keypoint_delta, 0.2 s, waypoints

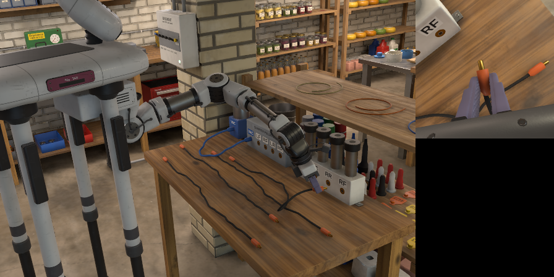R 320 744 1334, 41 91 5, 7 3 -100, 15. Base. Camera 858, -2 38 93, 100 6 0

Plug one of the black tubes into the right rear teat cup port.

R494528596490502506498501536 B500500500
